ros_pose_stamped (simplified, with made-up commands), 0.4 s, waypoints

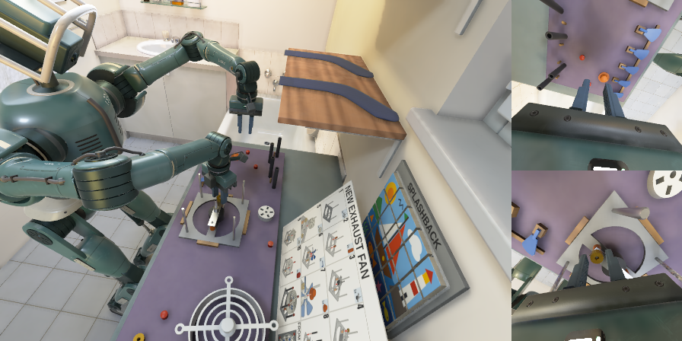R 467 -7 70, 0 0 -100, 82 -57 0, 32. L 504 228 189, 0 1 -100, -99 -10 0, 26. Base. Camera 622 -532 675, -6 75 -66, 99 15 7
right_pose: {position: {x: 0.4673, y: -0.0070, z: 0.0703}, orientation: {x: 0.885, y: 0.466, z: -0.002, w: 0.002}}
right_gripper: {position: 0.0320}
left_pose: {position: {x: 0.5042, y: 0.2282, z: 0.1889}, orientation: {x: -0.742, y: 0.670, z: 0.003, w: 0.005}}
left_gripper: {position: 0.0258}
base: {forward: 0.0000, left: 0.0000, turn_left: 0.000}

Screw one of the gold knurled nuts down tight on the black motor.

right_pose: {position: {x: 0.4669, y: -0.0057, z: 0.0701}, orientation: {x: 0.600, y: 0.800, z: -0.001, w: 0.002}}
left_pose: {position: {x: 0.5043, y: 0.2281, z: 0.1889}, orientation: {x: -0.742, y: 0.670, z: 0.003, w: 0.005}}
